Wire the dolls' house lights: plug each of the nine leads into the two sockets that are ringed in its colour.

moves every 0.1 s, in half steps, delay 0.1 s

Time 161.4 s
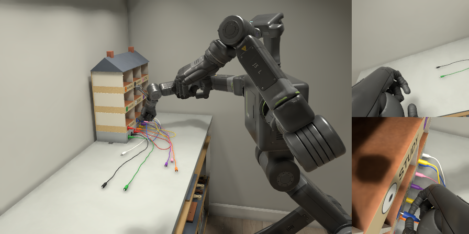C517 R449631655449584480521534592000t518536606i518556609m506546562r490544555l477542551e545571656 L512547451500596529600500499010t517471606i518435608m506457574r490460566l479461559e574557396

R496498500t502517489i504482488
Rt503520487i505480485
Rt503522485i505478483
R496496500501502503500t504526481i506475479
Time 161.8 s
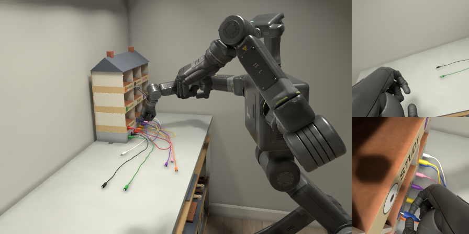C517 R449631655449584480521534592000t518536606i518556609m506546562r490543556l478542551e545572656 L512547451500596529600500499010t517471606i518435608m506457574r490460566l479461559e574557396

R493492500501506505500t504527480i506474478
R491490499500508507500
R487490499502508508500i507474478
R484490500502508508500i507474477
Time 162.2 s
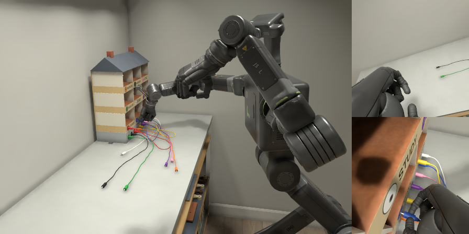C517 R449630655446582483524534591000t516537607i518556609m506546562r490543556l478542551e545572656 L512547451500596529600500499010t517471606i518435608m506457574r490460566l479461559e574557396

R479490500501506505500
R479490500
R477492500
R477492500
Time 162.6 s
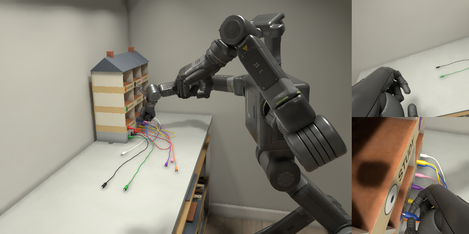C517 R447630656444582486526534590000t514537606i518557609m506546562r490543556l478542551e543572655 L513547451500596529600501498010t517471606i518435608m506457574r490460566l479461559e574557396

R478492501499500502500
hold
hold
hold
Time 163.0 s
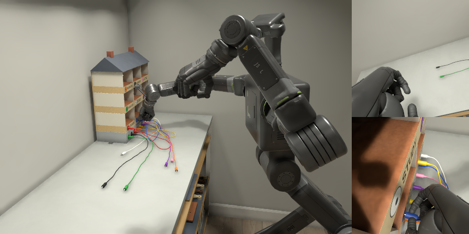C517 R446630656444582485527534590000t514538605i518558609m506546562r490543556l478542551e542572654 L513547451500596529600501499010t517471606i518435608m506457574r490460566l479461559e574557396

R494496499t506519487i505478484
R501498498t502507496i502491495
R501498498500500500500t500499500i500501500
R502496497
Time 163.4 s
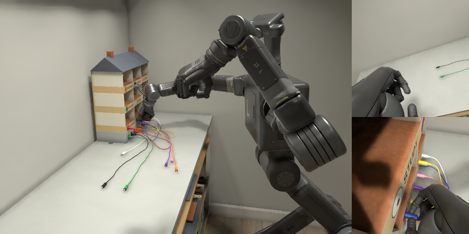C517 R446630656444581485526535590000t514537606i518557609m506546562r490543556l478542551e543572655 L512547451500596529600500499010t517471606i518435608m506457574r490460566l479461559e574557396

R512482500t499498500i499502500
R528466500500496500500t500497500i500502500e530480520
R556458491504488500500t500494500i499505499m500499502r500499502l500499501
R580464477510480499500t502494501i499506499m500498506
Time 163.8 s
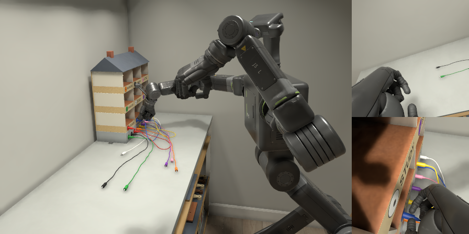C517 R450626656444581485525534591004t514534605i518561610m506546562r490543556l478542551e548569658 L512547451500596529600500499010t517471606i518435608m506457574r490460566l479461559e574557396

R601472461516470500500t503495501i500504499m500498507r500498506l500499504
R606476448518464501500i500501499m500499507r500499504l501499503
R603480430518458501500m500500506l501499506
R587486409515456502500t501500500r500498503
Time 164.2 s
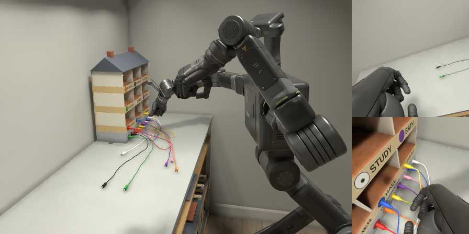C517 R472620645448583482502523597011t517529606i517565608m506543572r490541561l478540555e565568666 L512547451500596529600500499010t517471606i518435608m506457574r490460566l479461559e574557396

R554492390512456503500r500498503l500499504
R522500379510458503500m500500501r500499503l500500502e480498495
R492504373508460502500
R477506371505462503500r500501501
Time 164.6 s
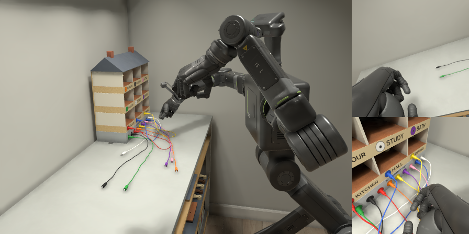C517 R479619622452584474473514595010t517529606i517565608m506543574r490539565l478539559e564568665 L513547451500596529600500499010t517471606i518435608m506457574r490460566l479461559e574557396

R472508373502464504500r500501501
R472508373502464504500r500501501
R472508373502464504500e418510455
R471508375502464504500e417504448
